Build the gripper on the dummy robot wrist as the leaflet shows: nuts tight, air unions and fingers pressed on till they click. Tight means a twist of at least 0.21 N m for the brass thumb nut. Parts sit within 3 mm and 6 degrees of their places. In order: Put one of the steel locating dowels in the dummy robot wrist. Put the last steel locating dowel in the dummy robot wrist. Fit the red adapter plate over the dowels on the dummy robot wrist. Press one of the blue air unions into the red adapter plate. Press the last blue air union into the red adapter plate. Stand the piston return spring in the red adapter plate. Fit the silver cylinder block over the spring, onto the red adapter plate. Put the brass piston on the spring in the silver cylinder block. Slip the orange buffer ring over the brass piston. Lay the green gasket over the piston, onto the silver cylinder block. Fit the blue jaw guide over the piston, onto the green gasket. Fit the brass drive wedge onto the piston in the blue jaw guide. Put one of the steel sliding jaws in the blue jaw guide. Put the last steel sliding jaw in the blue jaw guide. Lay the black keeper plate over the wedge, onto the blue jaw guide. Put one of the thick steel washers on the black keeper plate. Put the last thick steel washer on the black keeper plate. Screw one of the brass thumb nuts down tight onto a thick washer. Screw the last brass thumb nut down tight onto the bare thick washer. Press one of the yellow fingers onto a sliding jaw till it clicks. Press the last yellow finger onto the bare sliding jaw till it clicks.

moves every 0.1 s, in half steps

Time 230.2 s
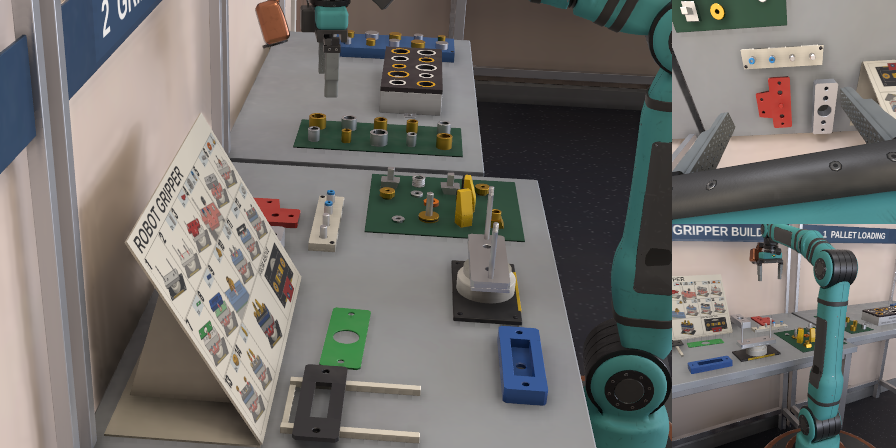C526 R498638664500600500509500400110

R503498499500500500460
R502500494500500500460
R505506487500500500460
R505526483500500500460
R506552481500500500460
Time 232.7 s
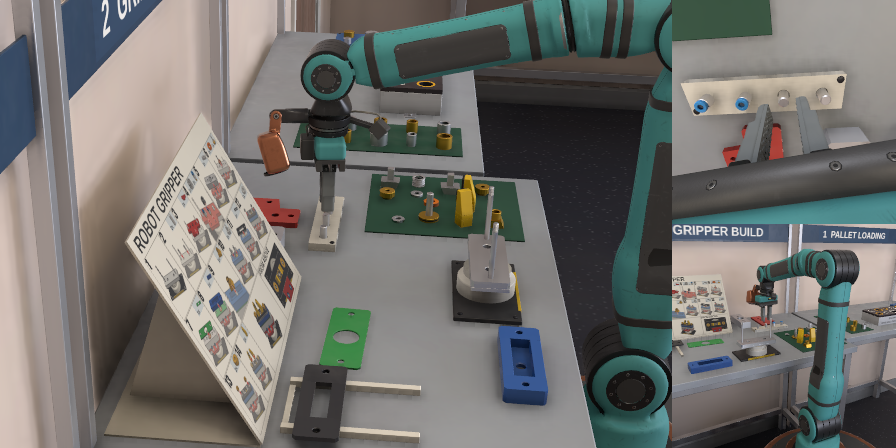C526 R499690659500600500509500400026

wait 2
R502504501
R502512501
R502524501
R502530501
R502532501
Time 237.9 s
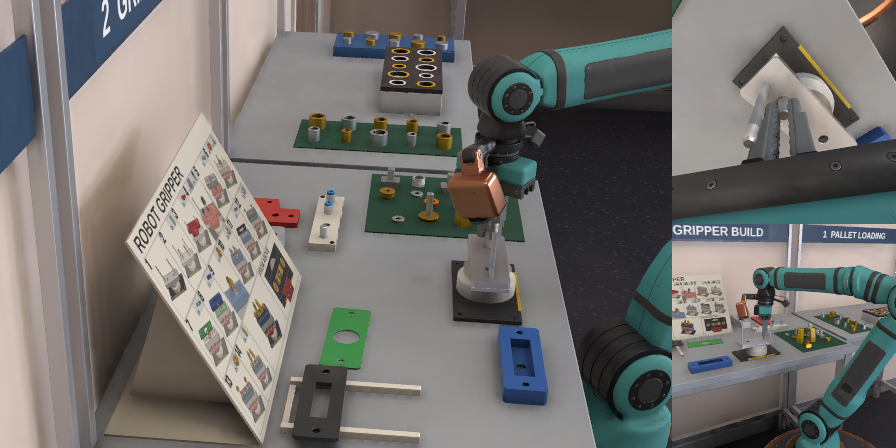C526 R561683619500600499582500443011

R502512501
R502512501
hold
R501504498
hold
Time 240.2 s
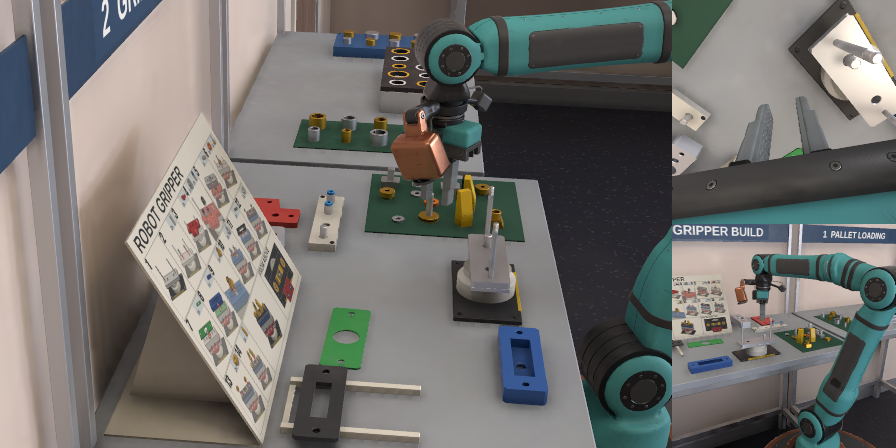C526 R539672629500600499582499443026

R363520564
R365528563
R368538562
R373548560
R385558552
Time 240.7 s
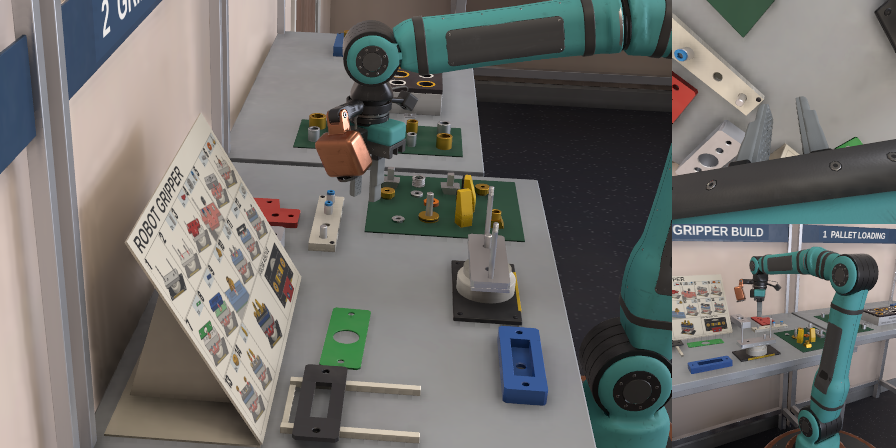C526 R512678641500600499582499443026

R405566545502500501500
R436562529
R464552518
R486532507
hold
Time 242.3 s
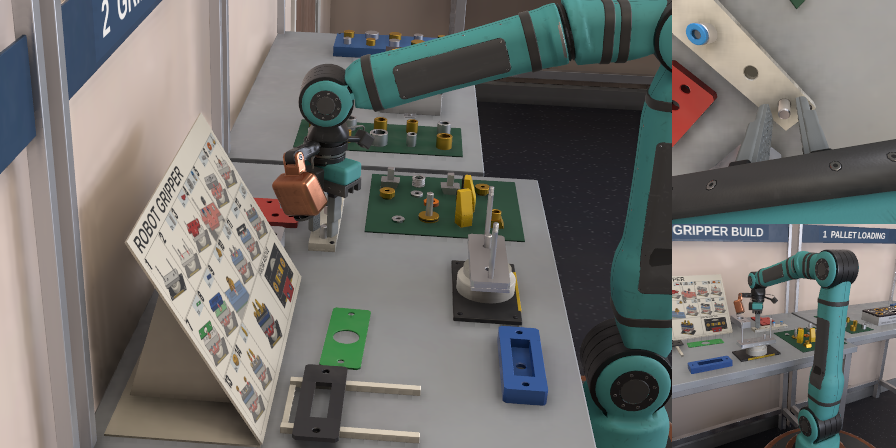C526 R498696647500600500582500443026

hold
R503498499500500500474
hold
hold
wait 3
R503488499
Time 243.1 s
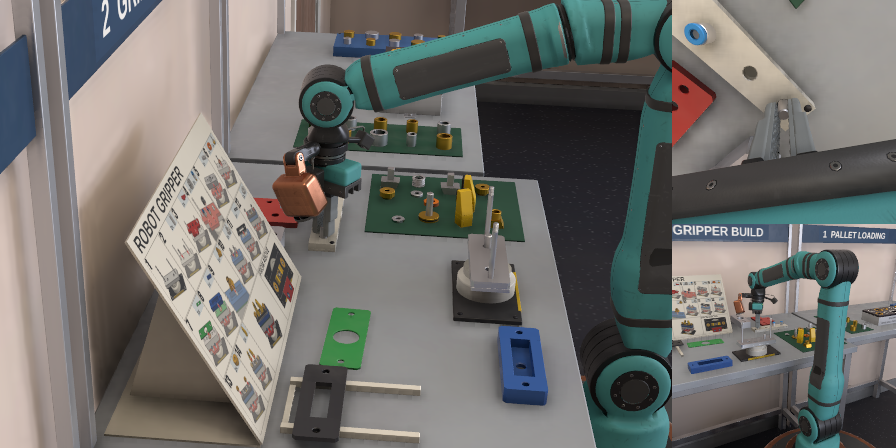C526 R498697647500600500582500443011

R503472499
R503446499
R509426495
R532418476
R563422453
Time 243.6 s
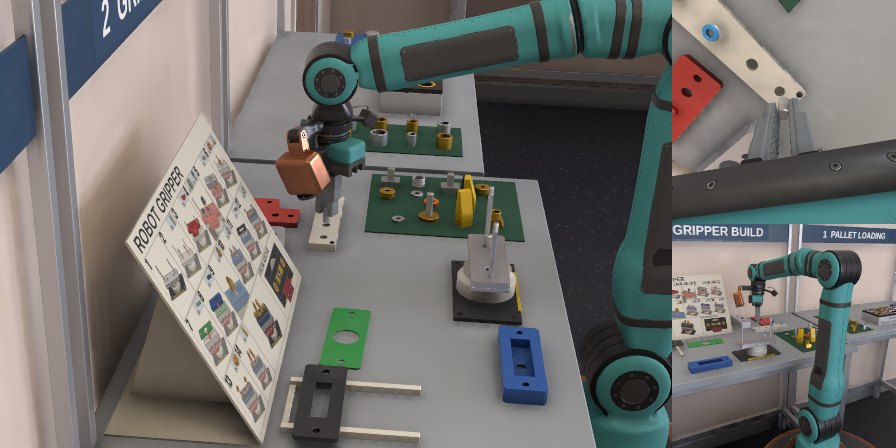C526 R500686646500600500582500443012

R589438433
R606454423
R611470416
R614480415
R616488414
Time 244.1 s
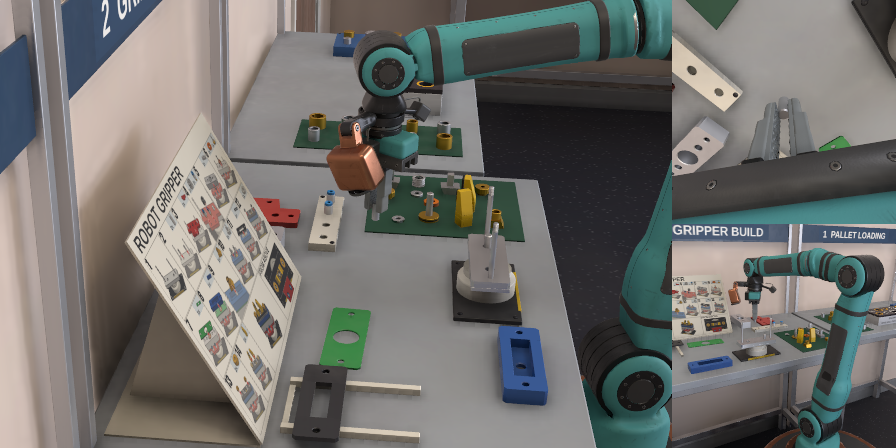C526 R520678630499600501582501443011

R616494414
R618498415
R616500414
R616502414
R614504415
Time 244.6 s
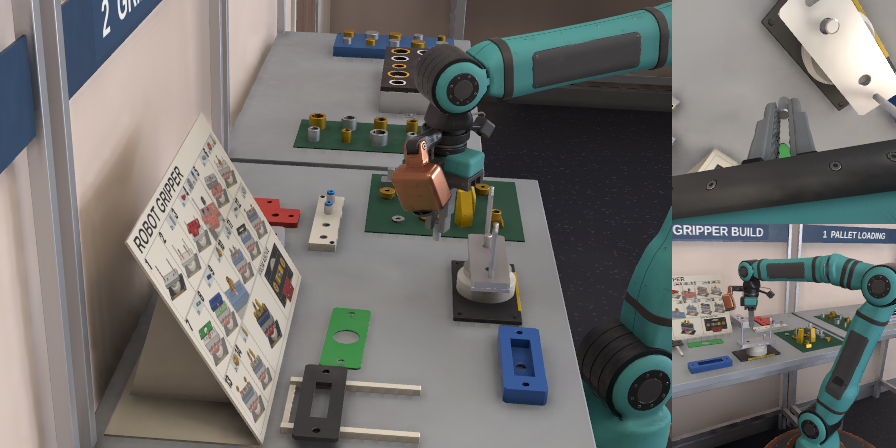C526 R543678613499600501582501443011

R607508421
R596508432
R574510447
R550510463
R528508479
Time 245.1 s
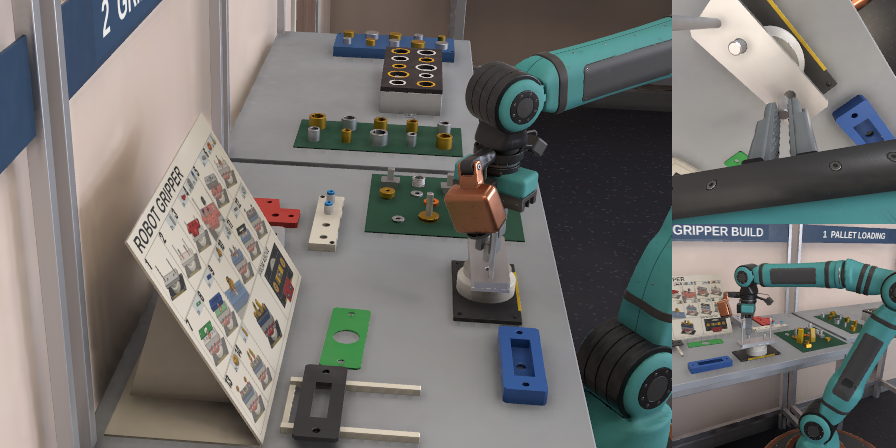C526 R559679601499600501582501443011

R513504490
hold
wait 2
R500500500
R500504500
R500508500
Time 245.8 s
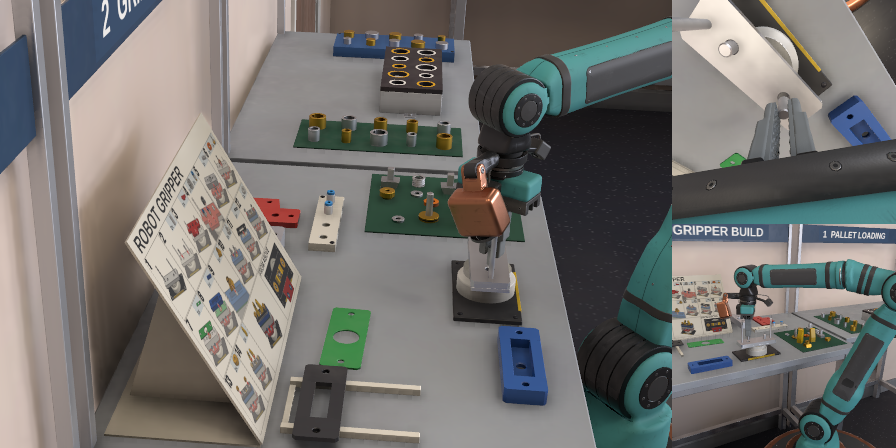C526 R560680600500600500582500443011

R502510501
R502510501
R502510501
R503510499
R503512499
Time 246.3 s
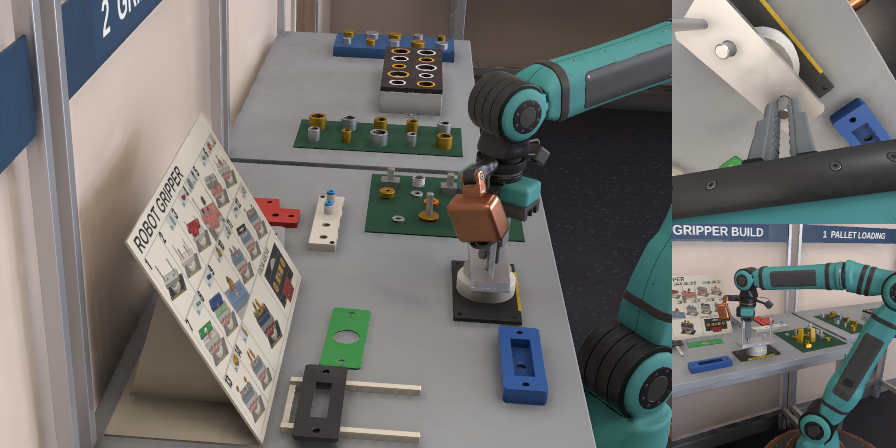C526 R560682600500600500582500443011

R503512499
R500512500
R500508500
hold
hold
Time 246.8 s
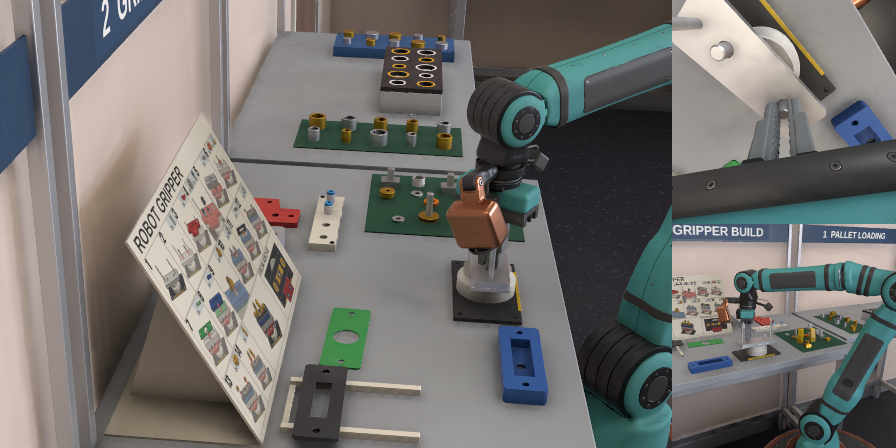C526 R559685600500600500582500443011

R502502501499500502510
hold
hold
hold
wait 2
R503486499
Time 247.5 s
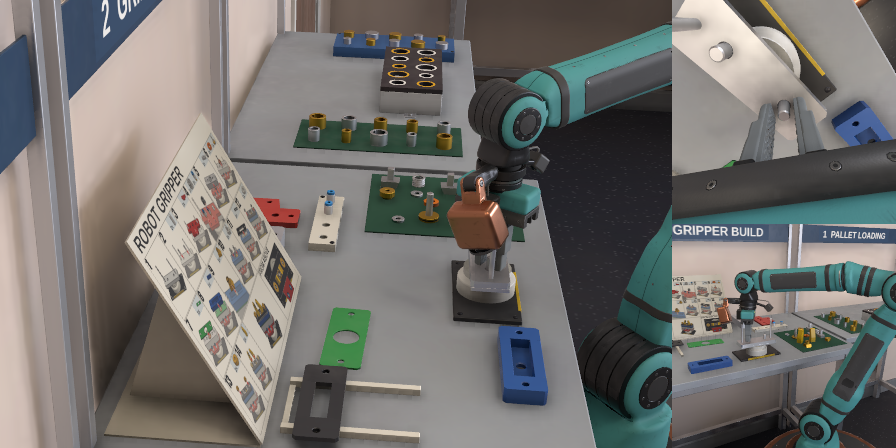C526 R559685600499600500582501443021

R500470500
R491446507
R476430520
R445434544
R418450567500500500540
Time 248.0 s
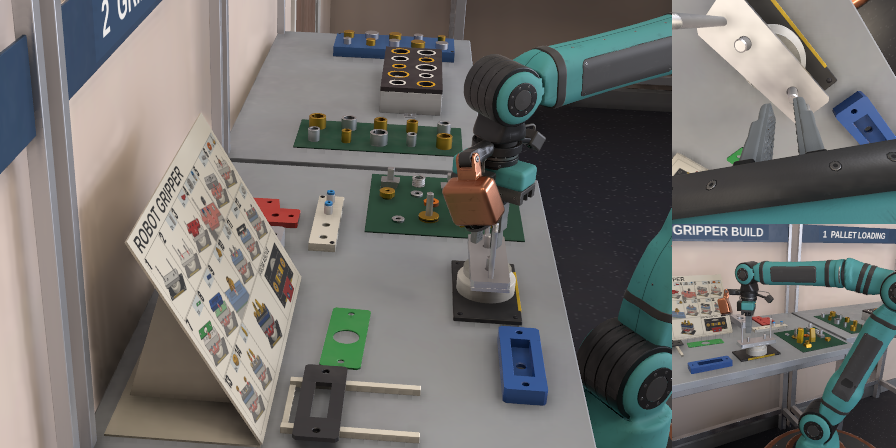C526 R557677602499600500582501443021

R395472584500500500540
R385484593502500501540
R382494596502504501540
R380498595502510501540
R382504596502524501540
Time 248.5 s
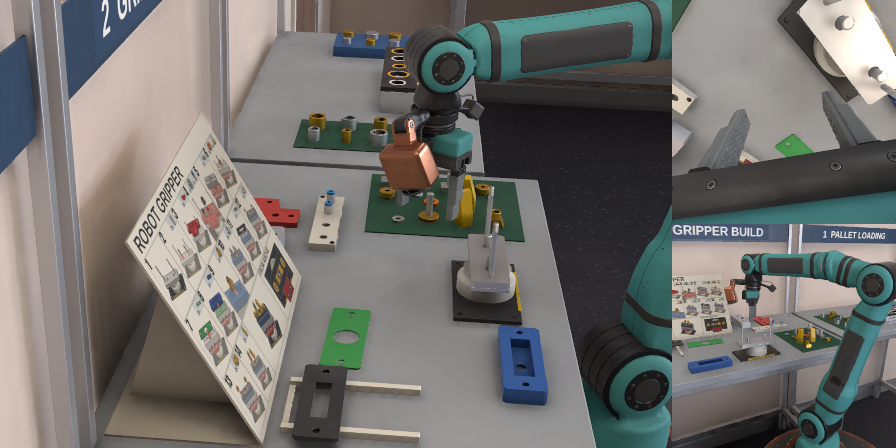C526 R534672620500600499581500441086

R381506598502536501522
R381508598502546501500
R381510598502550501500
R381514598502550501500
R382516596502550501500
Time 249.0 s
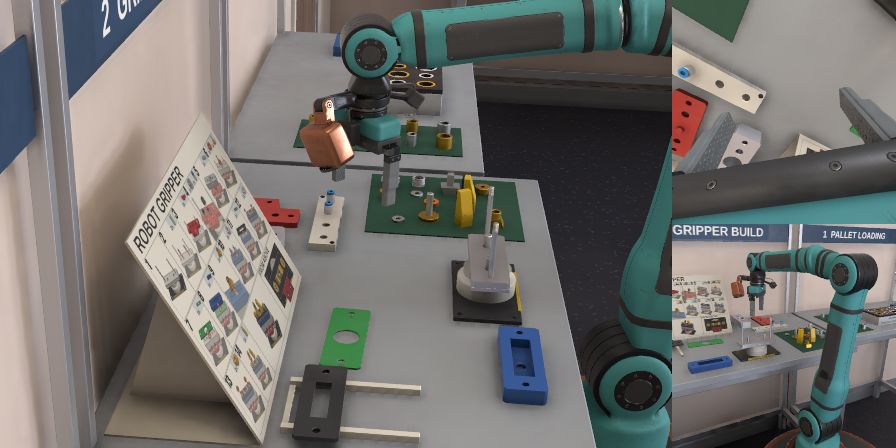C526 R511674639500600499561499421108

R382520596502552501500
R383524594502552501500
R384528595502552501500
R384534595502552501500
R385540593502552501500
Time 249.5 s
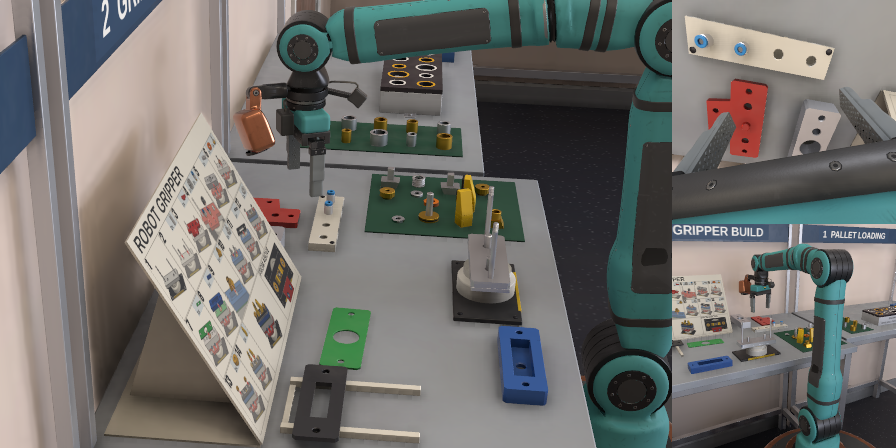C526 R488678658500600499530499405108

R389548590502550501500
R400558579502548501500
R418564567502544501500
R442560545501534503500
R468550525501524503500
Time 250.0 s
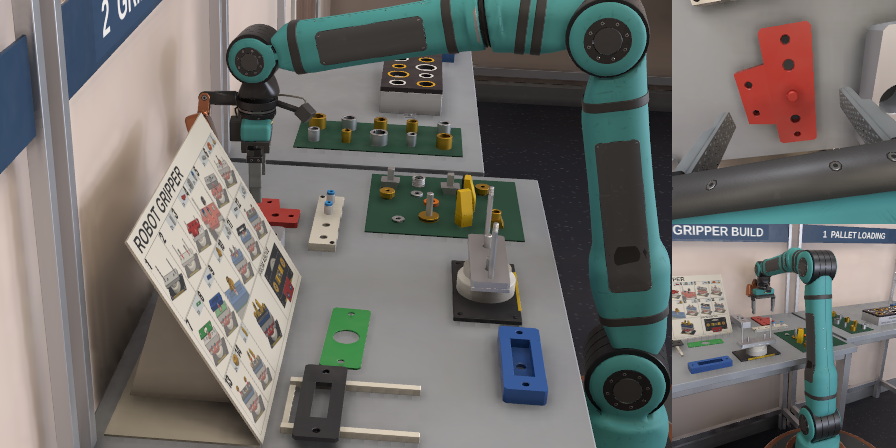C526 R469690674501600500498500400108

R485530509
R497514503502506501500
hold
hold
hold
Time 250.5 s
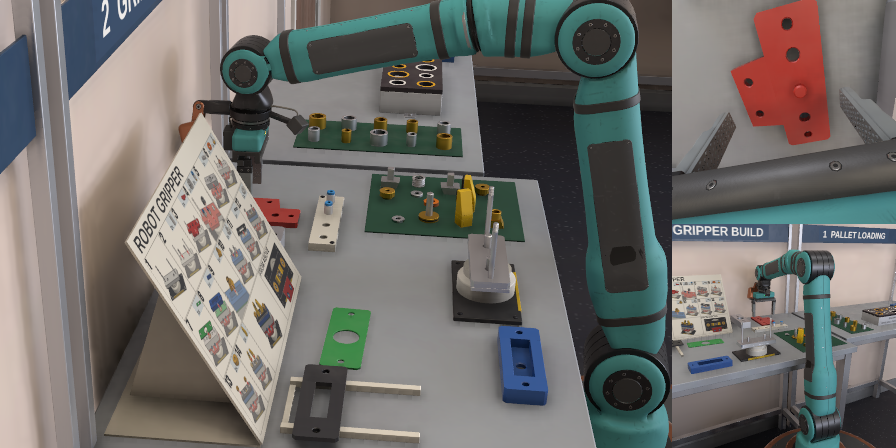C526 R467694675500600500493500400108

hold
R501504498
R503514497
R503526497
R503532499
R503532499
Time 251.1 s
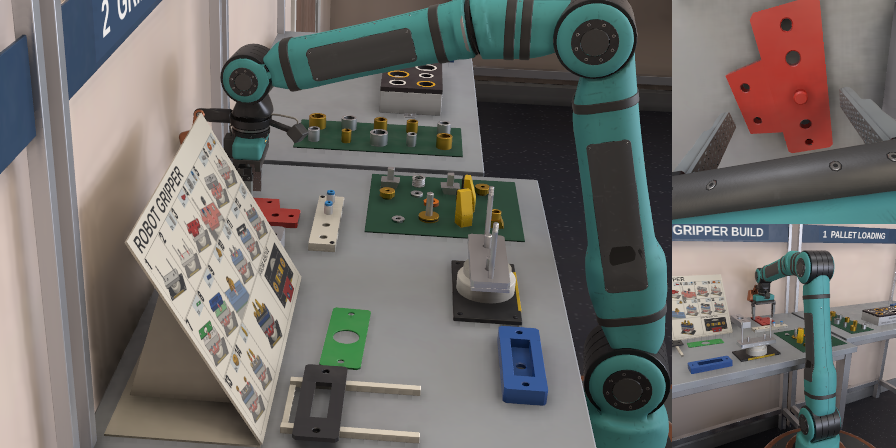C526 R467698675500600500493500400108

R501526498
R501518498
hold
hold
hold
R503496499500500500460
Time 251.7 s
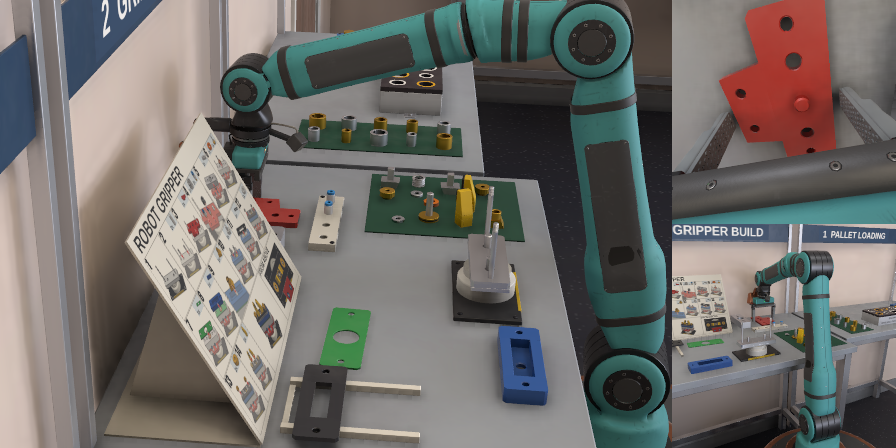C526 R467701675500600500493500400108

R503496499500500500460
R503496499500500500460
R503496499500500500490
R503496499500500500490
R503496499500500500490
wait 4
R501484498500502500500
R503468497500506500500
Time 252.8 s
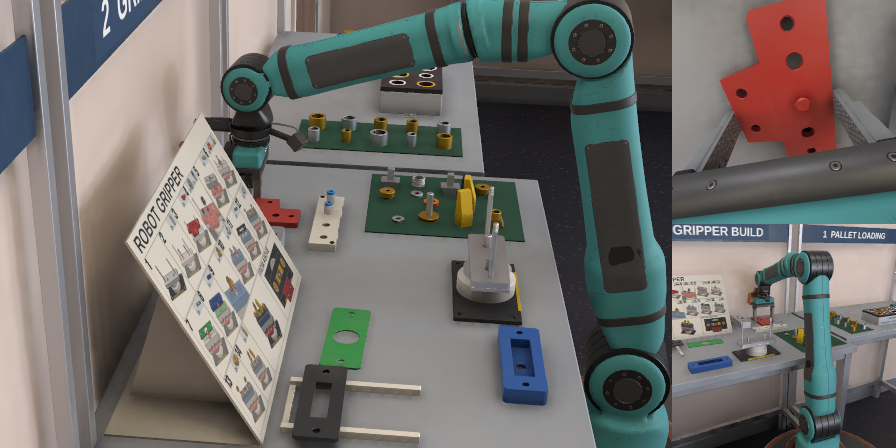C526 R467701675500600500493500400094

R512438492500516500500
R527412483500526500500
R547392470500538500500
R569384455500546500500
R589390444500550500500
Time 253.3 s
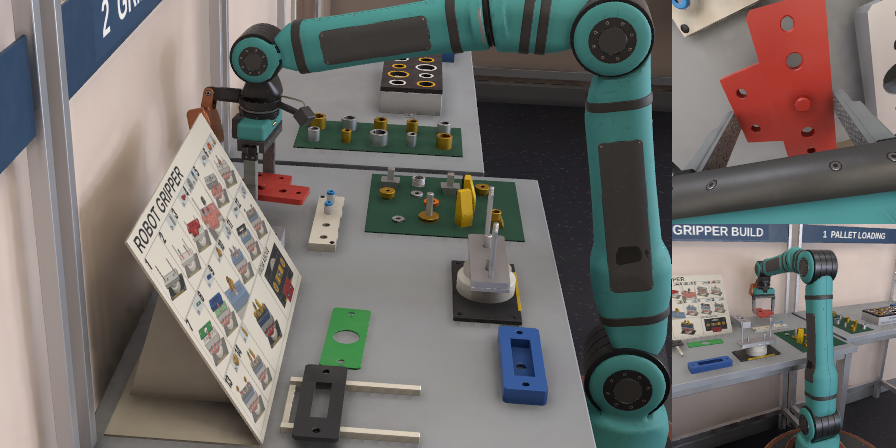C526 R472686671500600500474500403094

R601402434500552500500
R612416430500552500500
R616426425500552500500
R621438423500552500500
R624446422500552500500
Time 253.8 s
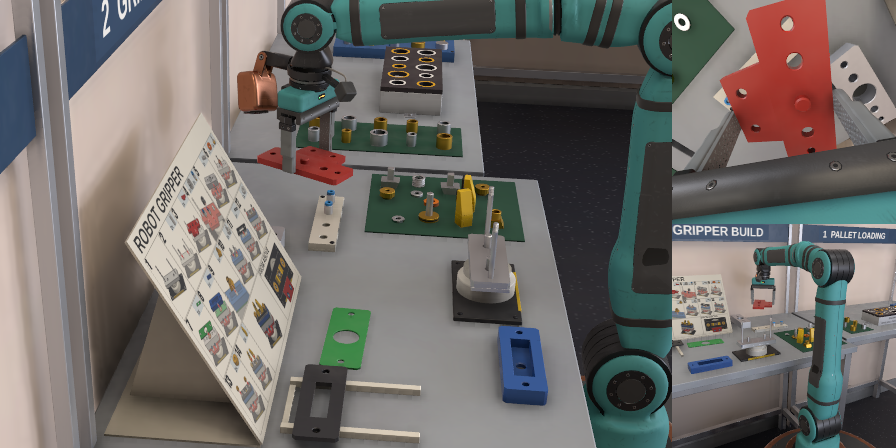C526 R493669657500600501442500419094

R626454421498552499500
R627458419498552499500
R629464420498550499500
R629470420498550499500
R630476418498552499500
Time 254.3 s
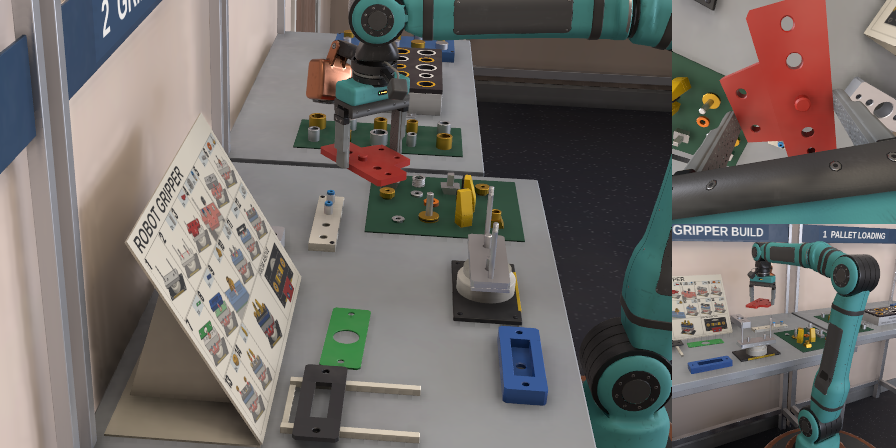C526 R518661641500600501417500444094

R630480418498552499500
R633484417498552499500
R633488417498552499500
R633494417498552499500
R630498418499550497500
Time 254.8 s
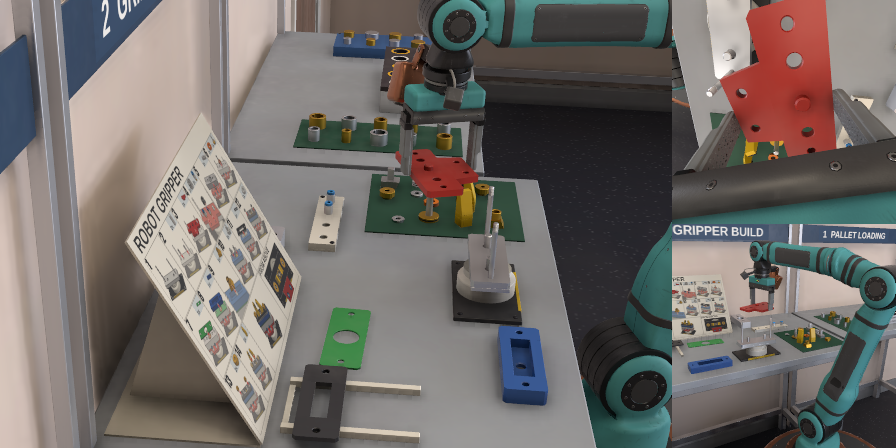C526 R544659625499600500403499478094

R623504424499548497500
R611508432499542497500
R585510447498534499500
R559510462498524499500
R533508479
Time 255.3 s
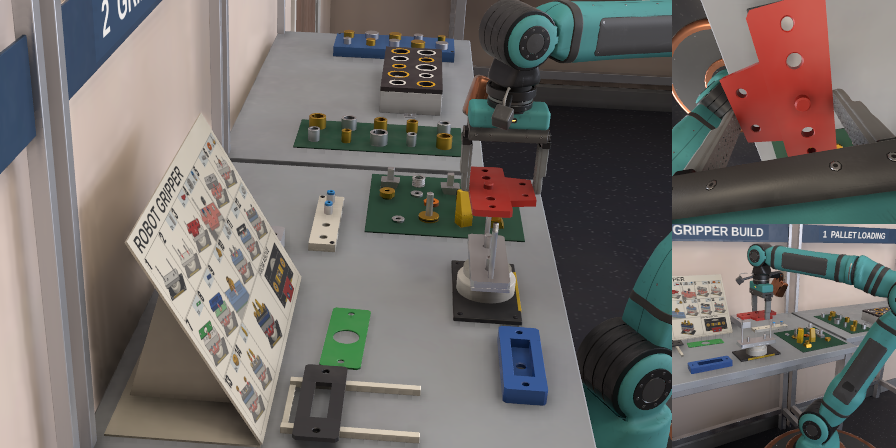C526 R563660613500600501400500504094

hold
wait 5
R500498500
hold
hold
R500500500
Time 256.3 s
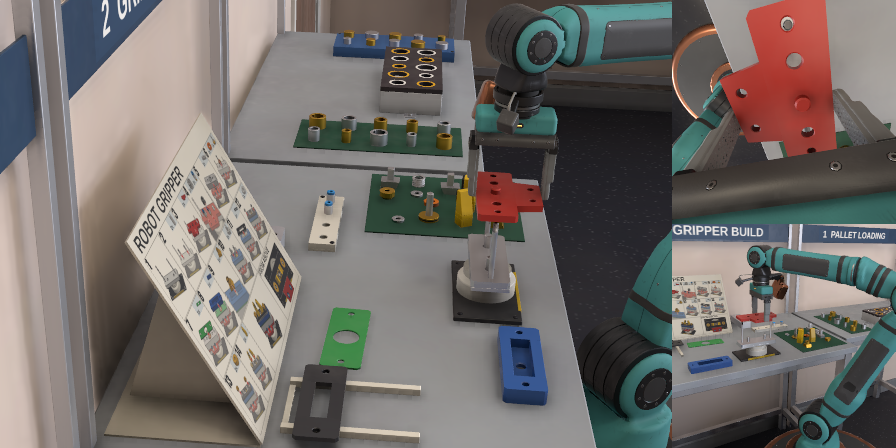C526 R565662611500600500400500508094

R502502501
R502506501
R502508501
R500510500
R500510500
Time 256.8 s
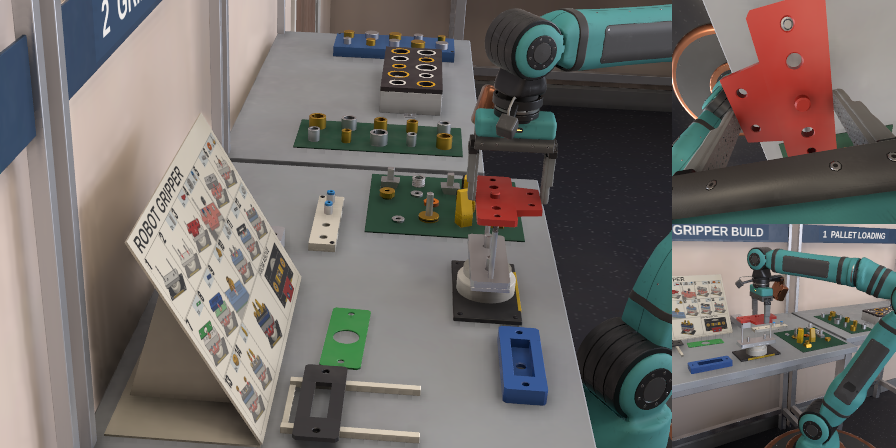C526 R565664611500600500400500508094

R500510500
R502510501
hold
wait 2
R501498498
hold
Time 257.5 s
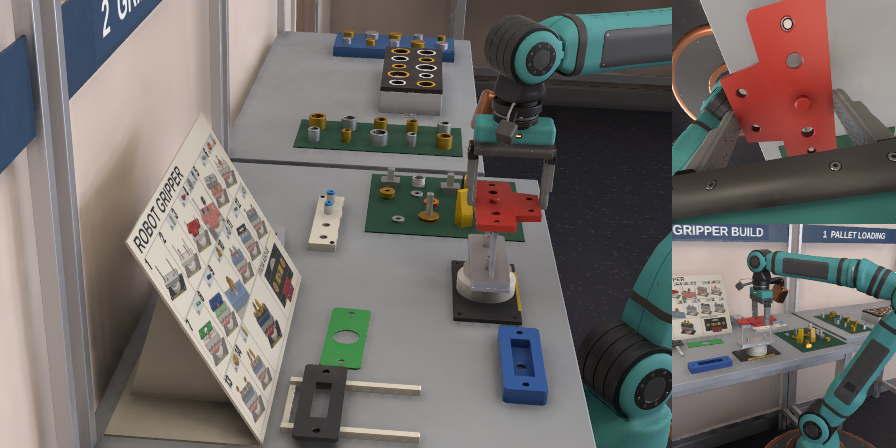C526 R565665611500600500400500508094

hold
R502504501
R502514501
R502530501
R500544500
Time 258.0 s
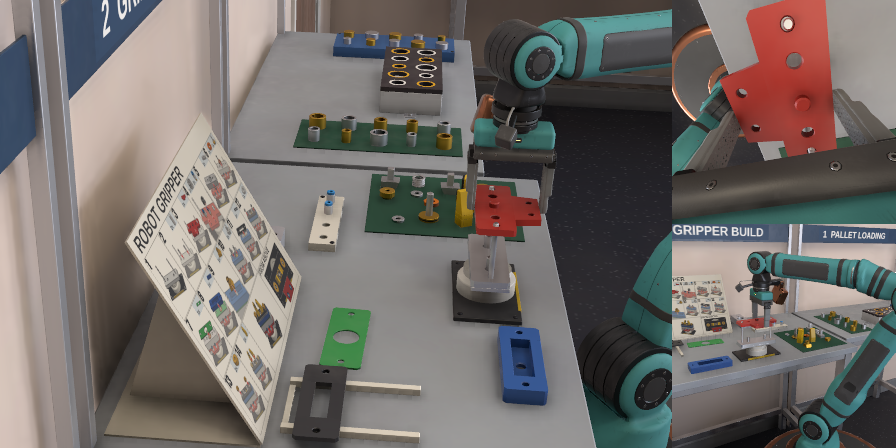C526 R565668611501600500400501508094

R500554500
R500562500
R501562498
R503560499
R503550499
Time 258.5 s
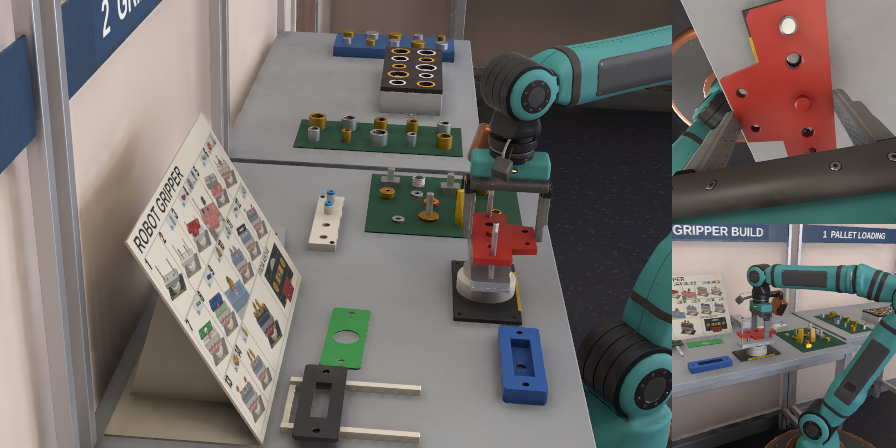C526 R565680611501600500400501508094

R502538501
R502524501
R500514500
R500506500
hold
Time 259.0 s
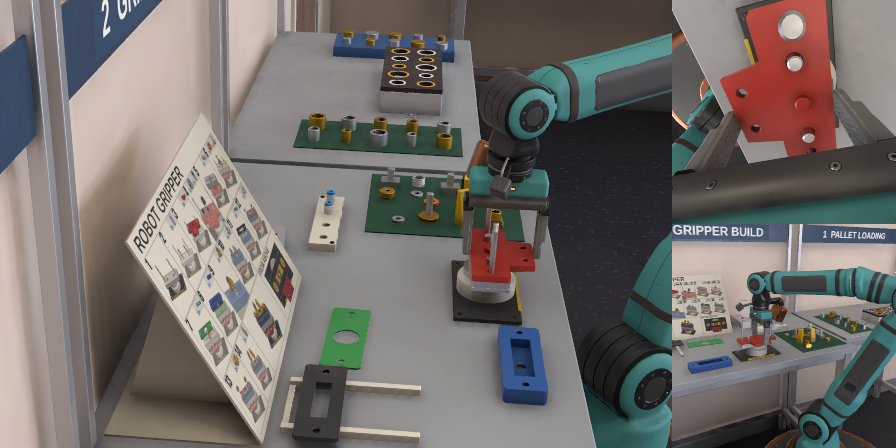C526 R565686611500600500400500508094

hold
R500496500
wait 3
R503498499500500500510
R503498499500500500508
hold
R500500500
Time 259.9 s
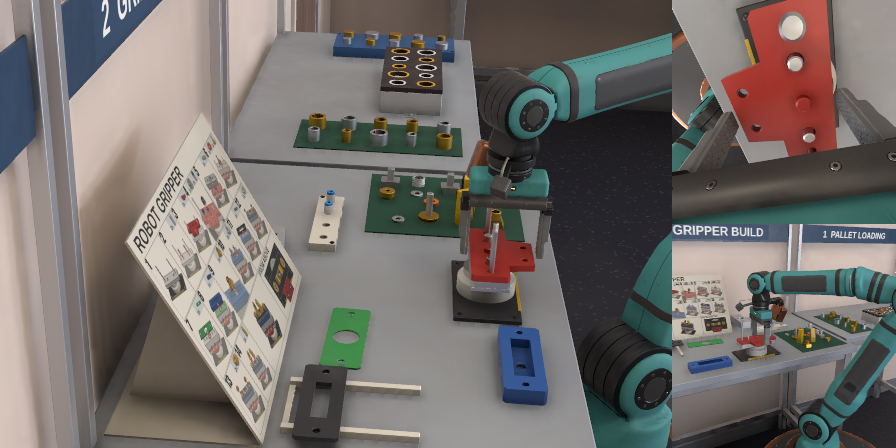C526 R565686611501600500400501508102

hold
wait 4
R501488498
R501472498
R501442498
R497414501500498500500
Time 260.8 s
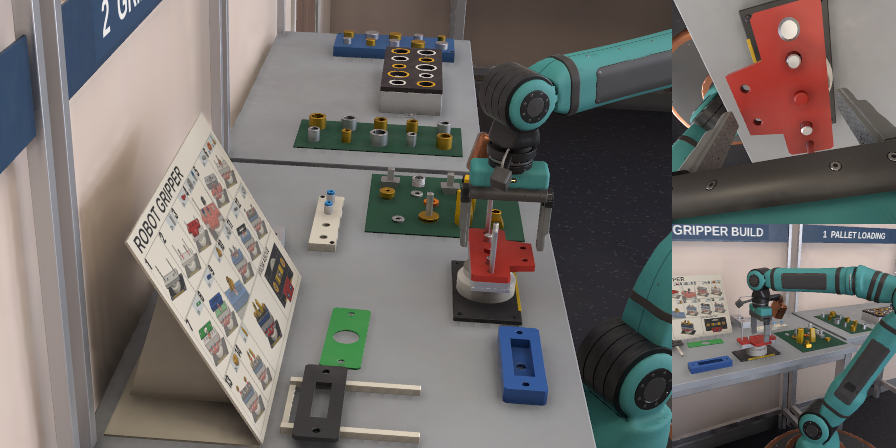C526 R565681611500600500400500508102

R486392514500490500500
R469384528500480500460
R443398552500472500460
R422424573500468500460
R402456589500466500460
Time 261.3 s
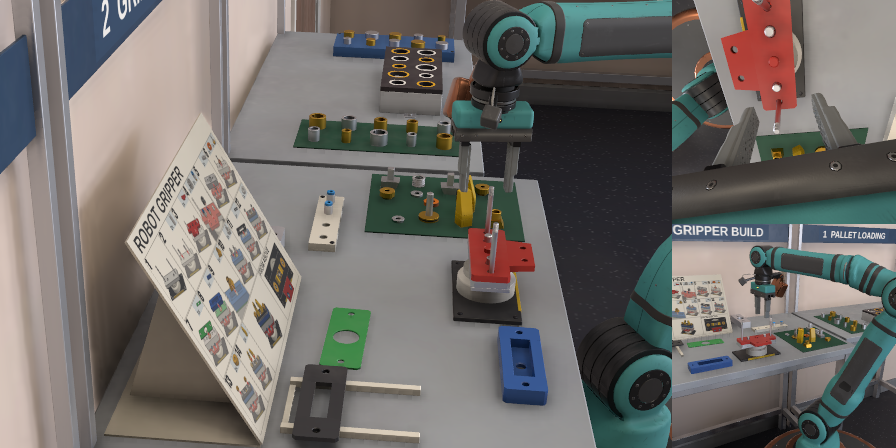C526 R558662617500600499400500495056

R394482597502466501473
R390500601502466501500
R389510603502464501500
R389518603502464501500
R390524601501464503500
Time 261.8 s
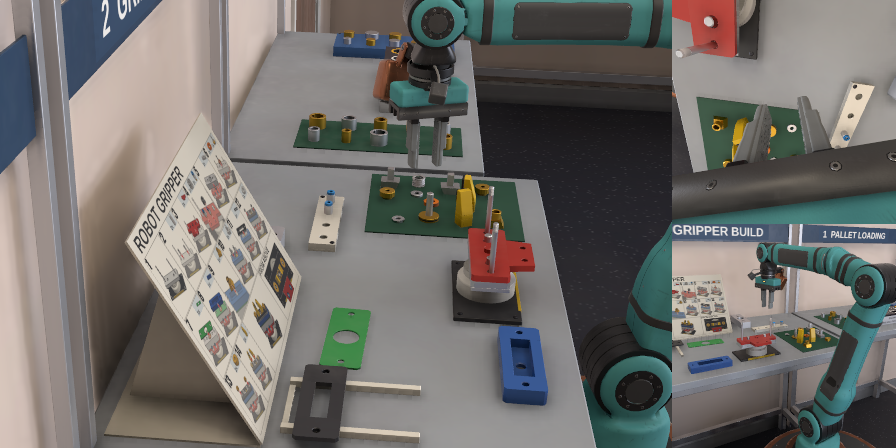C526 R534661638501600499405501469029

R391530600501464503500
R393536600501466503500
R395546599502466501500
R399556596504466502500
R403568592502464501500
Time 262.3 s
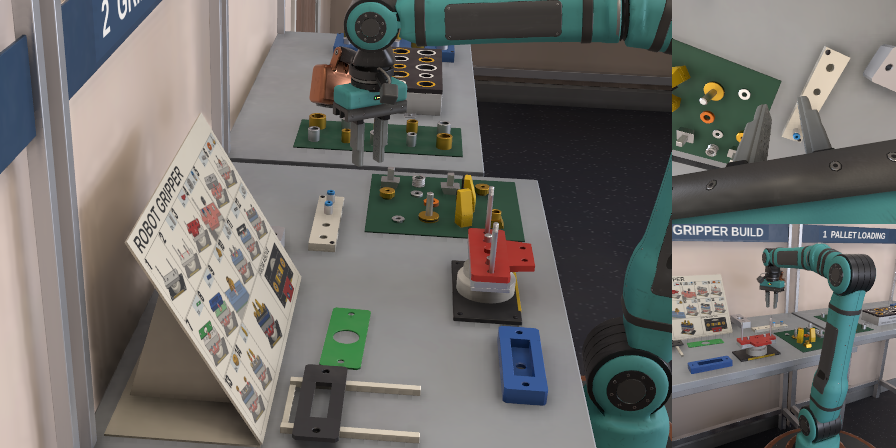C526 R514670658501600499415500448029

R411580584501464503500
R425590570501466503500
R443592554501470503500
R465580533502478501500
R481560518502484501500
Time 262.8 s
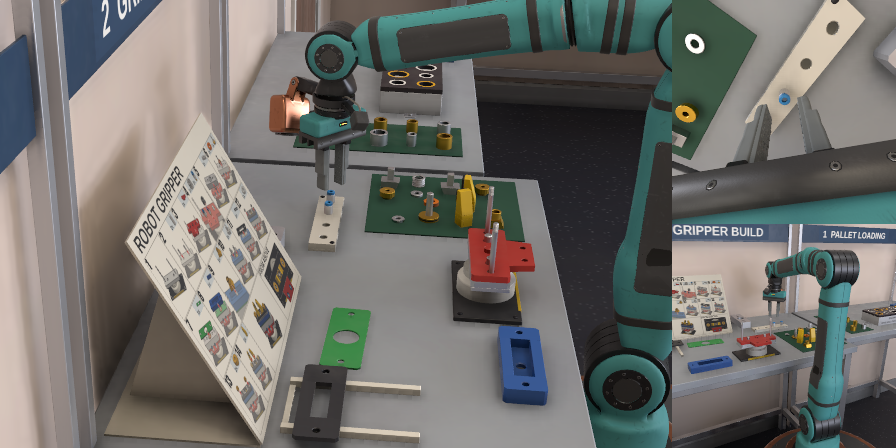C526 R501686670500600499427500431029

R492536508
hold
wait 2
R503498499
hold
hold
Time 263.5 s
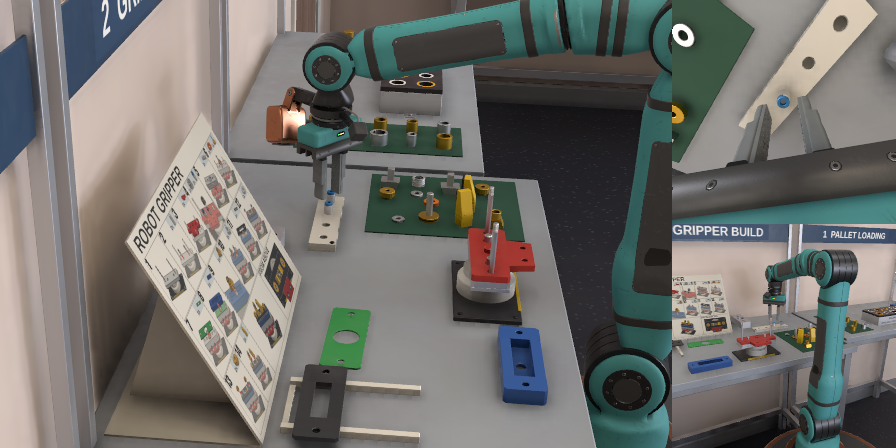C526 R500690670500600500429500429029

hold
R503496499
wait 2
R503504499
R503514499
R503526499
R503534499
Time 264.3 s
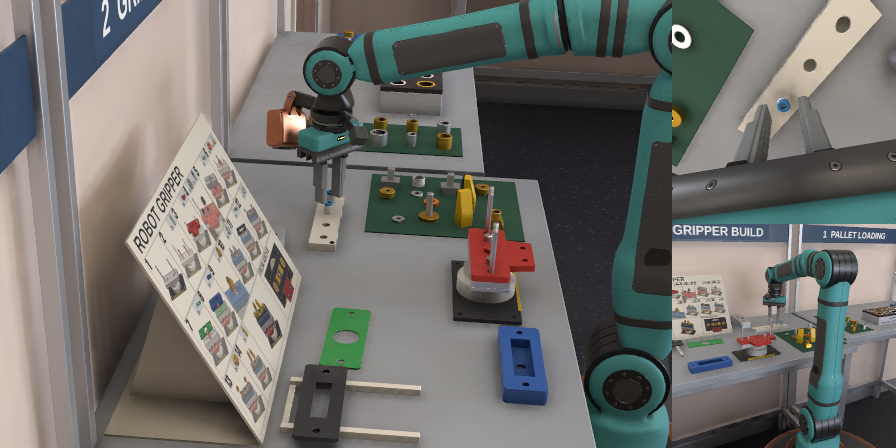C526 R500692670500600500429500429029

R502534501
R503528499
R502518501
hold
hold
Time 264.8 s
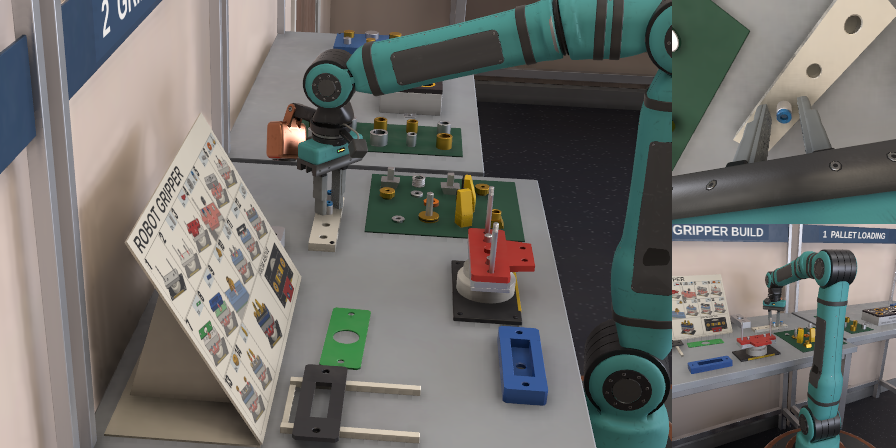C526 R500697670500600500429500429029

hold
R503498499500500500471
hold
hold
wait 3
R503484499
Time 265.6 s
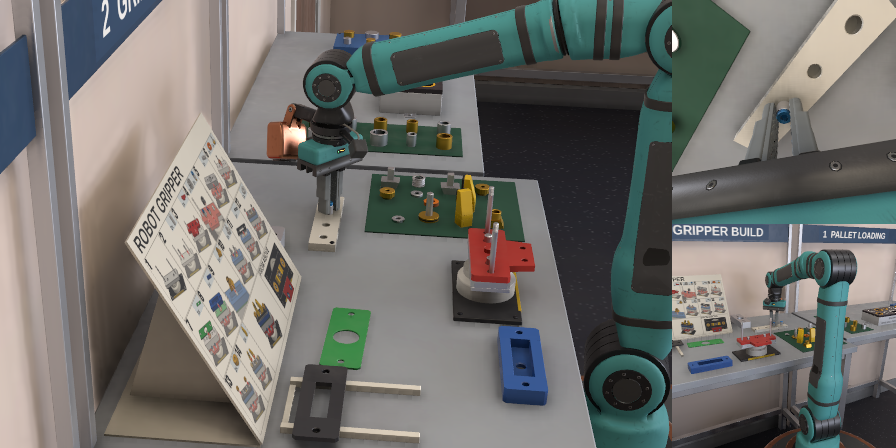C526 R500697670500600500429500429014

R503468499
R503440497
R507416494
R525396478
R547388459
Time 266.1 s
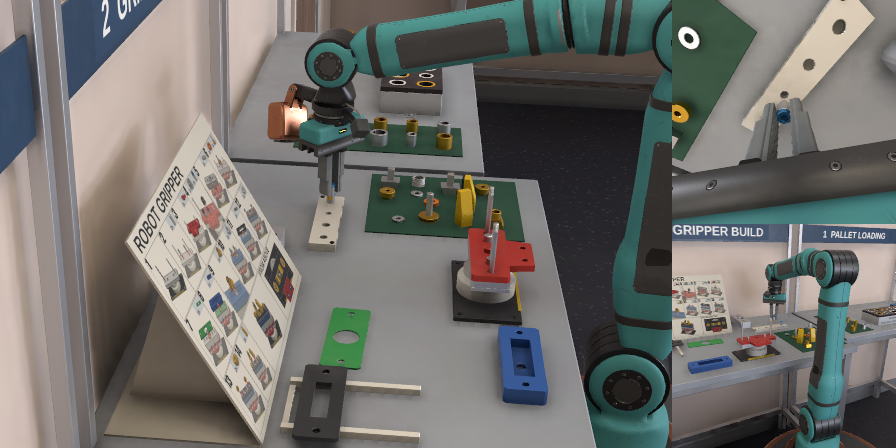C526 R501686669500600500429500429014

R572398437
R589412422
R600432412
R607448406
R610462403
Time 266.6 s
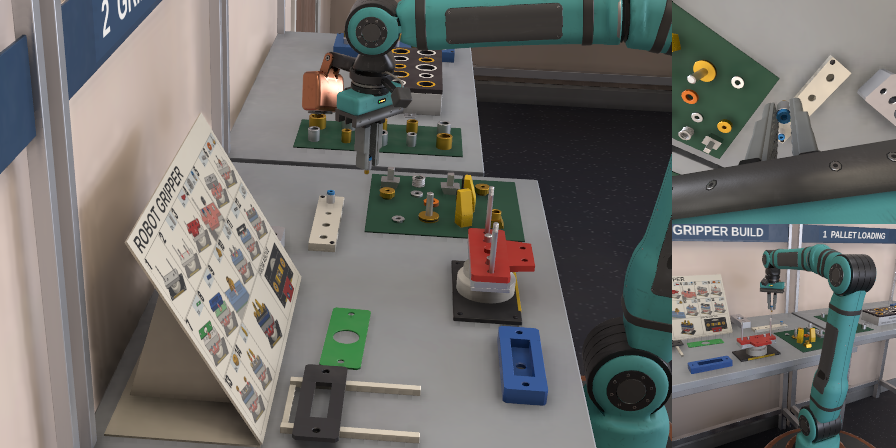C526 R517669655500600501429500429014

R612472399
R612482397
R614490398
R614498398
R614504398
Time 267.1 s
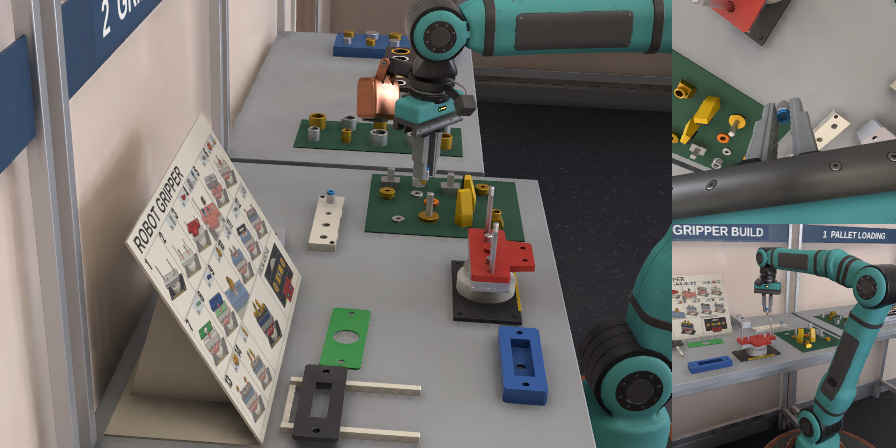C526 R539666634500600501429500429014

R614510398
R613516400
R611524401
R607530404
R600540412
